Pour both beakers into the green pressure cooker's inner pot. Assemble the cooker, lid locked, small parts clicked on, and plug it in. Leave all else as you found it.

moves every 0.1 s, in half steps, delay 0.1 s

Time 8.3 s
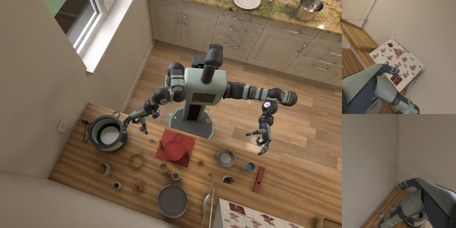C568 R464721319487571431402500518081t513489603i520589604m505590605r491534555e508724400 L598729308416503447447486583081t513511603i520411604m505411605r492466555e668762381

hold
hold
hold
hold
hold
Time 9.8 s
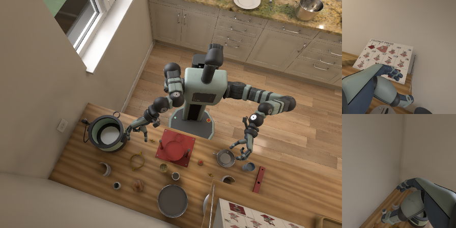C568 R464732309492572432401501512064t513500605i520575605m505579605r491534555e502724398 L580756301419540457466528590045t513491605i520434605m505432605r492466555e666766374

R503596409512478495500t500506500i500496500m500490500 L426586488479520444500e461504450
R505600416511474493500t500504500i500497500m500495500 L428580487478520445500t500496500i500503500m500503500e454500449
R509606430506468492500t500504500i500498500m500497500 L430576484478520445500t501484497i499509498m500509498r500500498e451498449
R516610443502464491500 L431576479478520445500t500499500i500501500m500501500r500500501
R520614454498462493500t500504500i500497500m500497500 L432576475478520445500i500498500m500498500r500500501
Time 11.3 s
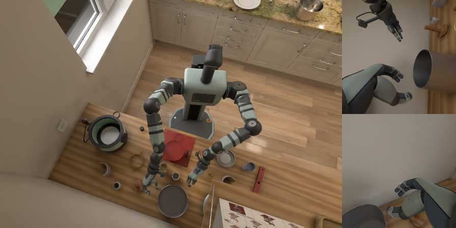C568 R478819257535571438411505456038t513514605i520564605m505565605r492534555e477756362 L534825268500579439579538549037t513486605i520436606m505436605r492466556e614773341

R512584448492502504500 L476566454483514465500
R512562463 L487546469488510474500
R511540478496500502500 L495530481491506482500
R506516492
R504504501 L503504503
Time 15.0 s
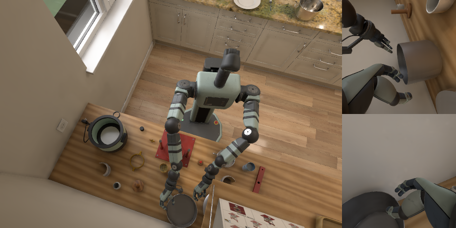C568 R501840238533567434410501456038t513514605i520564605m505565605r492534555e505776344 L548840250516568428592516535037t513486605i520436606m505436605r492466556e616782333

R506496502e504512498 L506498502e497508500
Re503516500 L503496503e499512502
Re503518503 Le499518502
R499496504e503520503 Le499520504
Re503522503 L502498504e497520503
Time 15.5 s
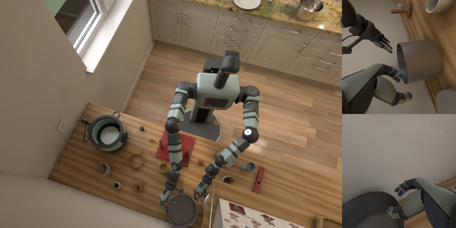C568 R501840238533567434410501456038t513514605i520564605m505565605r492534555e505777345 L549840250516568428592516535037t513486605i520436606m505436605r492466556e616784334

R502498504e504522501 Le497518503
hold
hold
hold
hold
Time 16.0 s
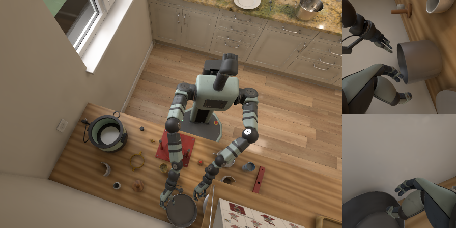C568 R501839238533567434410501456038t513514605i520564605m505565605r492534555e505779346 L549840250515568428592516535037t513486605i520436606m505436605r492466556e617786334

hold
L502500501
L498498499497504500500
R500496503 L494496495492508501500
R486488501498504496500 L491494492487512500500
R470482499496508492500 L488492490484516500500
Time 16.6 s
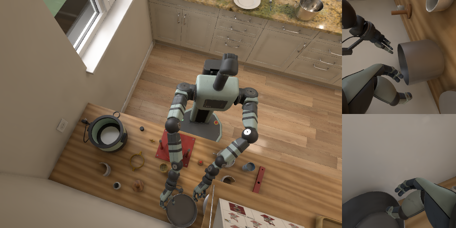C568 R501839238533567434410501456038t513514605i520564605m505565605r492534555e505780346 L547840249513565425593517531037t513486605i520436606m505436605r492466556e616787334

R463486495490510487500 L486496486485518506500
R465498492486510483500 L485502480487518510500
R480514486487506484500 L491512480492512506500
R497526485492502491500 L497516485495508503500
R505520491 L501512493
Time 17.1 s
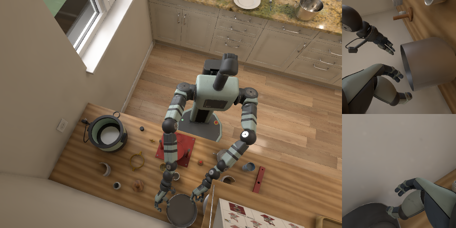C568 R494839234536557426408509462038t513514605i520564605m505565605r492534555e501783346 L543841243500557418596524517037t513486605i520436606m505436605r492466556e616793333

hold
hold
hold
hold
hold
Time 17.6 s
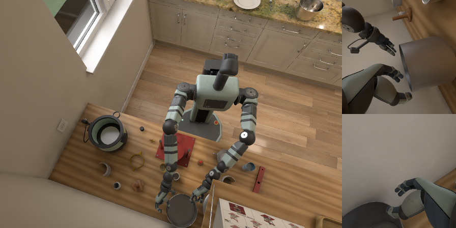C568 R494841233536556426408509462038t513514605i520564605m505565605r492534555e501786345 L543842243499556417596524515037t513486605i520436606m505436605r492466556e615795333

hold
hold
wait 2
L505496504
R503496503
hold
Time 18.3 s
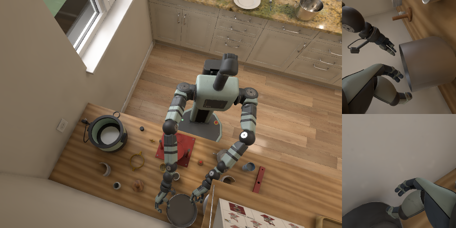C568 R494841233536556426408509462038t513514605i520564605m505565605r492534555e501786345 L543842243499556417596524515037t513486605i520436606m505436605r492466556e615795333

hold
hold
R505514497498502499500 L504506493
R510528488 L505516481
R514538483 L504526477
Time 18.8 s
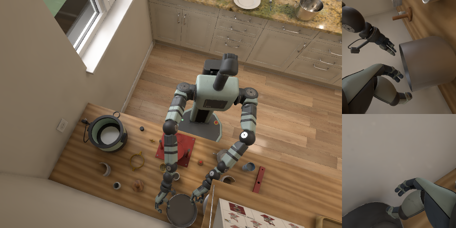C568 R494842233536556425408509463038t513514605i520564605m505565605r492534555e502787344 L544842242499556417596524515037t513486605i520436606m505436605r492466556e615796333

R514534483 L504528480
R511532486 L504526485
R510524491 L503522490
R508514496 L503512497
hold
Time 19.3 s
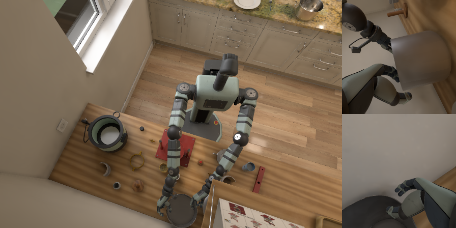C568 R497851228536556425408509463038t513514605i520564605m505565605r492534555e509801341 L544849236499557418596524515037t513486605i520436606m505436605r492466556e608806334

hold
Rt500503500i500499500m500499500 Lt500497500i500502500m500501500
Rt500506500i500495500m500495500 Lt500494500i500506500m500505500
Rt500506500 Lt500494500
Rt500505500i500495500m500495500 Lt500495500i500506500m500505500
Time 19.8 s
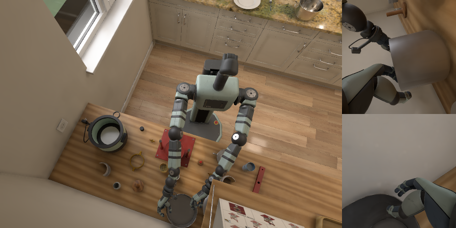C568 R497852227536556425408509463032t513517605i520562605m505562605r492534555e510803341 L544850235499556417596524515031t513483605i520439606m505438605r492466556e607808335

Rt500505500i500496500m500495500 Lt500495500i500506500m500505500
Rt500504500i500496500m500495500 Lt500496500i500506500m500505500
Rt500504500i500496500m500495500 Lt500495500i500506500m500505500
Rt500504500i500496500m500495500 Lt500496500i500506500m500505500
Rt500504500i500496500m500495500 Lt500495500i500506500m500505500
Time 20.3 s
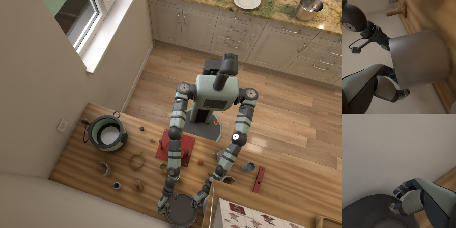C568 R497852227536556425408509463019t513524605i520556605m505555605r492534555e510803341 L544850235499556417596524515017t513476605i520448606m505445605r492466556e607808335

Rt500505500i500495500m500495500 Lt500495500i500506500m500505500
Rt500505500i500495500m500495500 Lt500495500i500507500m500505500
Rt500505500i500495500m500495500 Lt500495500i500501499m501500500
Rt499505500i500495500m500495500 Lt500495500m500499500
Rt499501500i500495500m500495500 Lt499495500i499499499
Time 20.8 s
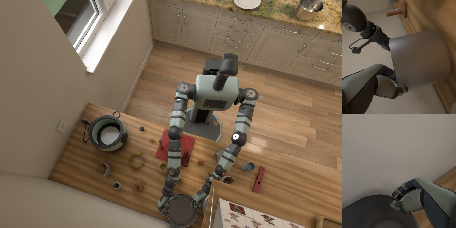C568 R497852227536556425408509463006t513530605i520549605m505547605r492534555e510803341 L544850235499556417596524515005t513469605i521454606m506450605r492466556e607808335

Ri500495500m500495500 Lt499496500i499501500m500501500
Rt500503499m500499500 Lt501486494i498509497m499508497r500500499
Rt503525489i497490495m499491494r500500499 Lt505469481i496519491m499517491r500500498
Rt507543471i495481488m498482486r500500497 Lt509457461i494527483m498525483r500500497
Rt511550454i493475482m498476480 Lt511456457i493529481m499526481
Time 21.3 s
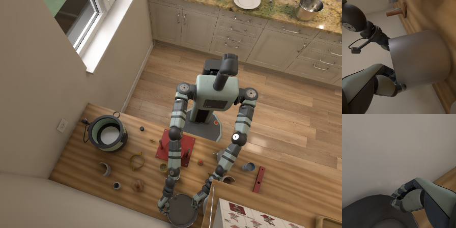C568 R497852227536556425408509463000t513532604i519543605m504543604r492534555e510803341 L544850235499557418596524515000t512463603i520454605m504452605r492466554e607808335

Rt511548456 Lt511457458r500500498
Rt510548456r500500498 Lt511458459r500500498
Ri494476484r500500498 Li492530481r500500498
Rr500500498 Lr500500498
R500494510 L503496505
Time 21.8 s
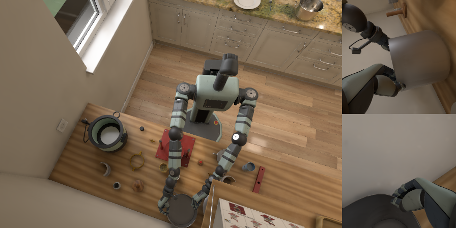C568 R497852227535556425407509464000t513534604i519542604m505543604r492534551e510803341 L544850236499557418596524515000t513461602i520454605m505452605r492466551e607808334

R496482515r500500498 L500486513t510458460i492530480r500499498
R489468522 L493472520
R484448531 L489452529500498500500
R481438542r500501498 L485442537r500499498
R476434545 L480436540e507450504
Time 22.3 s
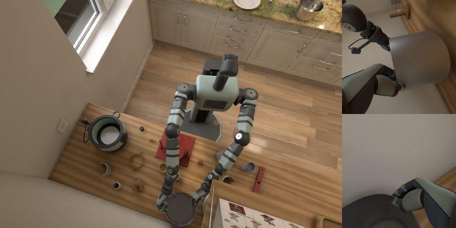C568 R495846231535556425407509464000t513534604i519543604m505543604r492534549e505794342 L541844239499557418596524516000t513461603i520454606m505452605r492465549e610801334

R473438542 L478438539e505458507
R470440540 L472442537e494466508
R467442537t509547457r500501499 L471444535
R465442539 L469444537
R467442540 L469442537
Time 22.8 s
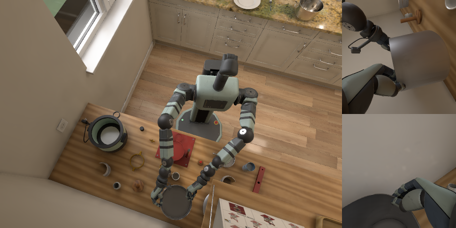C568 R488832239535556425407509464000t513534604i519543604m505543604r492535547e495777351 L534831248499557418596524516000t512461602i520454606m505452605r491465547e611788335

R468438538 L472438534
R472432534 L476434529
R478422526 L481424523
R482414522 L486418517t510459461i492530479r500499500
R486414517 L490416515
